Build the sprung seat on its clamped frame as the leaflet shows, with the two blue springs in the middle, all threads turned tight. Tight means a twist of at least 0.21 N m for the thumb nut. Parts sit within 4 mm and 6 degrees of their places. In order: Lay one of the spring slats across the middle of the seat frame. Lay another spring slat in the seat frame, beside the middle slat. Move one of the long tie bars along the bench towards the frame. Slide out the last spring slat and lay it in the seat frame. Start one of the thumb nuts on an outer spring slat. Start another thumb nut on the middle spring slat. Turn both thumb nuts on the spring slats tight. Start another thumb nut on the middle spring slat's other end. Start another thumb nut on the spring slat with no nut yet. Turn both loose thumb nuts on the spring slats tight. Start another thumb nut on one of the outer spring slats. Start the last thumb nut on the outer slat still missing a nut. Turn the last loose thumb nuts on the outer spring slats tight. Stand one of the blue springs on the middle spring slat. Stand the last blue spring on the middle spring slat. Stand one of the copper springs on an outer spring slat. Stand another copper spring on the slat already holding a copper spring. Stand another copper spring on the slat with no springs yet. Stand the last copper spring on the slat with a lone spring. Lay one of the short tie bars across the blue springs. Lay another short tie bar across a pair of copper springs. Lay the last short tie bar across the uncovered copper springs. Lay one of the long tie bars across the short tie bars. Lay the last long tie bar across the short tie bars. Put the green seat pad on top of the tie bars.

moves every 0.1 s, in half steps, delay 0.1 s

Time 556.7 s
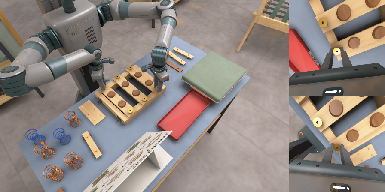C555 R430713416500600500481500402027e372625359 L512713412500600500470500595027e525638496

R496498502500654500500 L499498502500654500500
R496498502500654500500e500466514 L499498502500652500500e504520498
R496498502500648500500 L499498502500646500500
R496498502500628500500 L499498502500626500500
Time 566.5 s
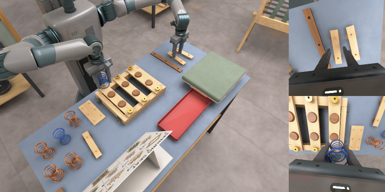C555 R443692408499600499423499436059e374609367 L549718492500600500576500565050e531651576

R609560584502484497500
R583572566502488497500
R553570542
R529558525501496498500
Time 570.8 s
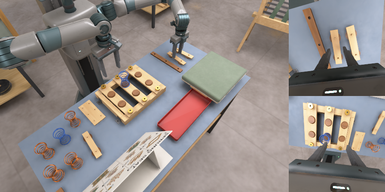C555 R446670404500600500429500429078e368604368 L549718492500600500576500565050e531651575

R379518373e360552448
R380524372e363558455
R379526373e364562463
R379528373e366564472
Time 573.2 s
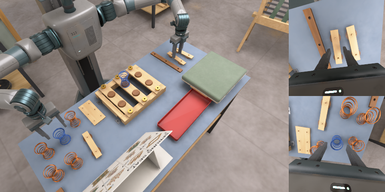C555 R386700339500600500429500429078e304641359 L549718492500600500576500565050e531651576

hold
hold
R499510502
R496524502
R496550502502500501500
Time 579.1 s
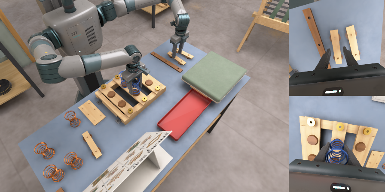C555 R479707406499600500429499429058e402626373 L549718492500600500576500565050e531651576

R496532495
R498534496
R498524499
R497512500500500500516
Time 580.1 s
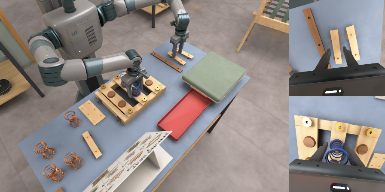C555 R479713406499600500429499429074e403629372 L549718492500600500576500565050e531651576

R497484500
R497464500
R497426500
R497388500
R497356500
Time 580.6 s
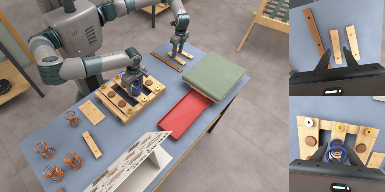C555 R479706406499600500429499429074e402624373 L549718492500600500576500565050e531651576

R497340498e485422528
R490346493
R482364480500500500504
R460392450
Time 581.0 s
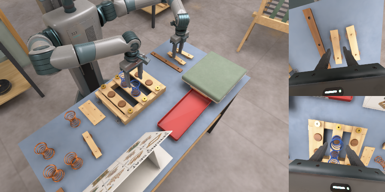C555 R479682405500600500429499429074e398613376 L549718492500600500576500565050e531651576

R435418415
R411448383
R396472366
R390496357
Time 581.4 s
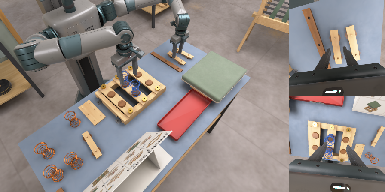C555 R469670392500600500429500429078e384610370 L549718492500600500576500565050e531651576

R390510354e387530445
R392520355e391536450
R392524355e393538457
R390526357e400542461
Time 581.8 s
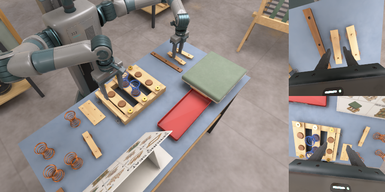C555 R453671369500600500429500429078e366615362 L549718492500600500576500565050e531651576

R390526357e405542468
R390528354e412544472
R390528354e418544477
R392530355e427542483
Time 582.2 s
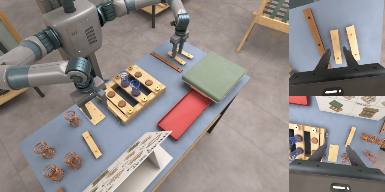C555 R436676346500600500429500429078e350622357 L549718492500600500576500565050e531651576

R390532357e434540486
R394542359e442542489
R399556365e452546488
R414578386e462552488
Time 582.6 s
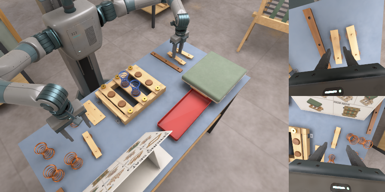C555 R419681323500600501429500429078e340629354 L549718492500600500576500565050e531651576

R433596411e475552487
R455590442
R475572470498500499500
R488542489
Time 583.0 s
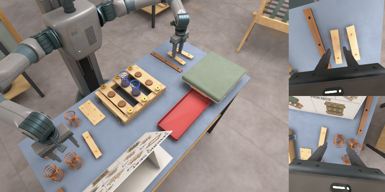C555 R409696309500600501429500429078e336636352 L549718492500600500576500565050e531651576

hold
hold
R499500502
hold
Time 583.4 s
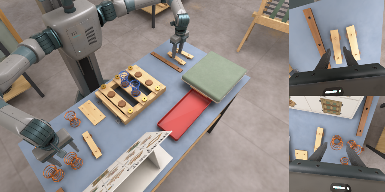C555 R408699308500600500429500429078e335637352 L549718492500600500576500565050e531651576

hold
hold
hold
R500498503
R502498504
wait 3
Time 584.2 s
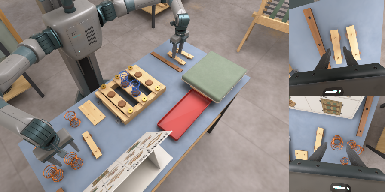C555 R408699308500600500429500429078e335637352 L549718492500600500576500565050e531651576

hold
R496510502
R496524502
R494552501
R494574501
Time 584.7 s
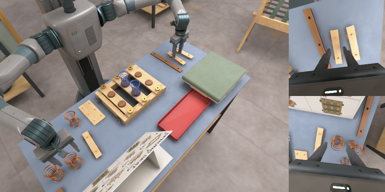C555 R408702308500600500429500429078e335639352 L549718492500600500576500565050e531651576

R496592499
R497600500
R499594502500500500500
R498582503
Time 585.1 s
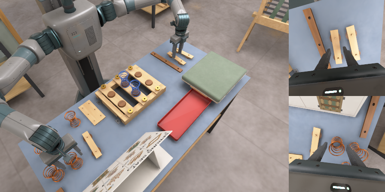C555 R408716308500600500429500429078e334645351 L549718492500600500576500565050e531651576

R499562502
R499542502
R499522502
R499510502500500500469
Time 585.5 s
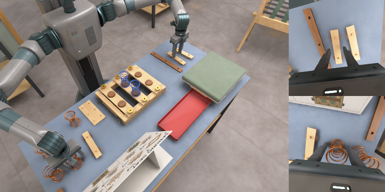C555 R408726308500600500429500429078e334649350 L549718492500600500576500565050e531651576

hold
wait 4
R499496502
R499486502
R501468506e506482502
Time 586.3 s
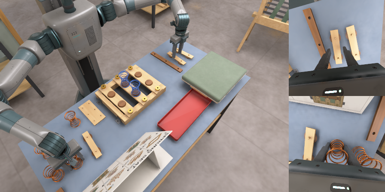C555 R408727308500600500429500429059e334649350 L549718492500600500576500565050e531651576

R508438516e508470503
R520412531e511456505
R542396559
R564394587
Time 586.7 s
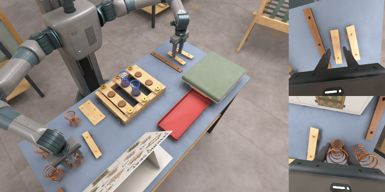C555 R410718311500600500429500429059e335643351 L549718492500600500576500565050e531651576

R582404609
R593418622
R597434630e572454509
R601444635e580454512
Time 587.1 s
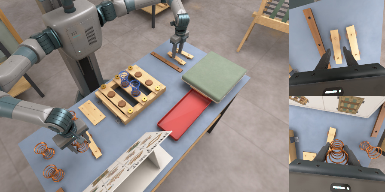C555 R423703327500600500429500429059e342636352 L549718492500600500576500565050e531651576

R601450637
R601452637
R601452637
R601452637
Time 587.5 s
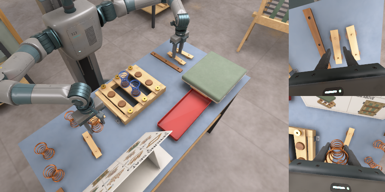C555 R439695348499600500429499429059e356629355 L549718492500600500576500565050e531651576

R603452636e612456535
R601454637
R601454637
R601454637
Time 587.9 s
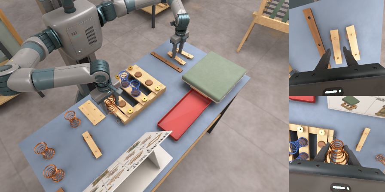C555 R456688370499600500429499429059e374621361 L549718492500600500576500565050e531651576

R601456637
R603460636
R603466639e620470580
R603476639
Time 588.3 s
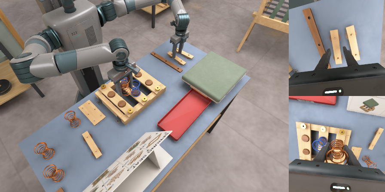C555 R473681391499600500429499429059e393616371 L549718492500600500576500565050e531651576

R605494640
R603516636
R592554623
R578588604
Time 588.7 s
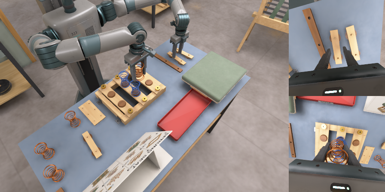C555 R490681413499600500429499429059e412615386 L549718492500600500576500565050e531651576

R553616574500500497500
R531624544
R512606521
R503578507
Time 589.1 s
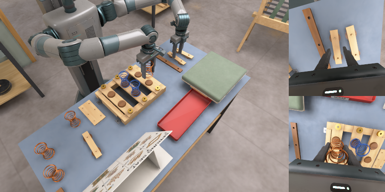C555 R499699425499600500429499429059e422625390 L549718492500600500576500565050e531651575

R498544503
hold
R497506500
hold
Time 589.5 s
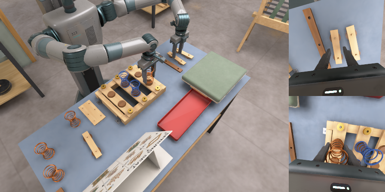C555 R499706426500600500429500429059e422628390 L549718492500600500576500565050e531651576

hold
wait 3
R494496498
hold
hold
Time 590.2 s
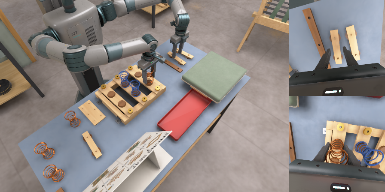C555 R499707426500600500429500429059e422628389 L549718492500600500576500565050e531651576

hold
hold
R497506498
R498514496
R498522496
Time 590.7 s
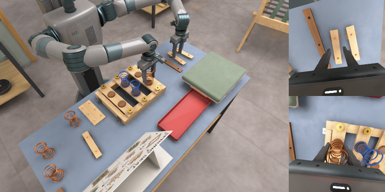C555 R499707425500600500429500429059e422628389 L549718492500600500576500565050e531651576

R497526498
R496526499
R497522500
R497514500
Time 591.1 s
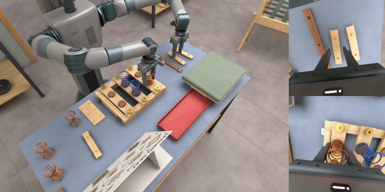C555 R499712425500600500429500429059e423631389 L549718492500600500576500565050e531651576

R497506500500500500516
hold
hold
hold
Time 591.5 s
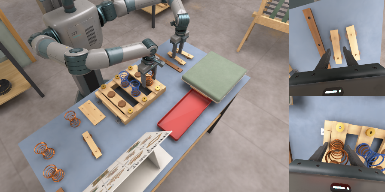C555 R499713425500600500429500429075e423631389 L549718492500600500576500565050e531651576

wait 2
R497496500
R497484500
R497464500
R497426500
R497390500
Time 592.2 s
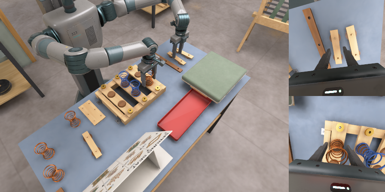C555 R499709425500600500429500429075e422629389 L549718492500600500576500565050e531651576

R496356499
R494338498
R486340495
R477356491500500500504e475430522
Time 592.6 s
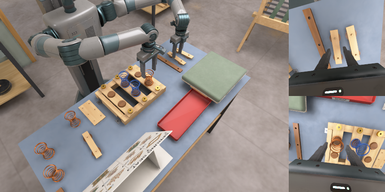C555 R498685425500600500429500429075e419618392 L549718492500600500576500565050e531651576

R467392484
R457428477
R435462464
R411484449
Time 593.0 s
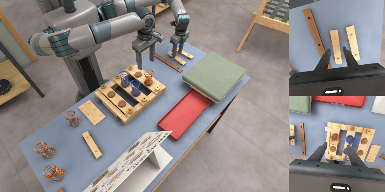C555 R493671422500600500429500429079e413610391 L549718492500600500576500565050e531651576

R381498433
R360504421
R347510415
R343514414
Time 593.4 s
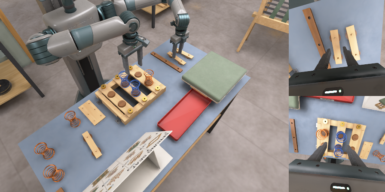C555 R473671410501600499429500430079e394609377 L549718492500600500576500565050e531651576

R343520414e351518420
R343522414e347522429
R341524413
R341522413
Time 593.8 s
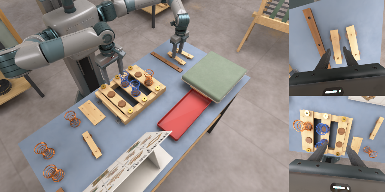C555 R449675396501600500429500429079e369612364 L549718492500600500576500565050e531651576

R342522411
R342522411
R342524411e335554474
R342528411e334558486
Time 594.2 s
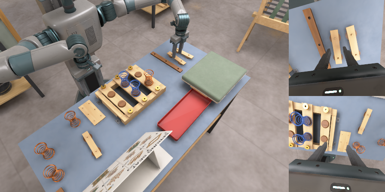C555 R424678382501600500429500429079e343619358 L549718492500600500576500565050e531651576

R346540413e340566495
R352556418e350578502
R375578431e372582505
R403592446e401576506
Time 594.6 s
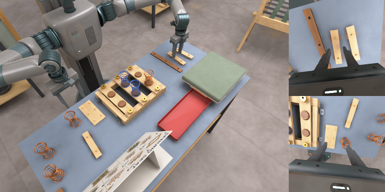C555 R401686369501600500429500429079e317631357 L549718492500600500576500565050e531651576

R437588468
R465568483
R485542494
hold
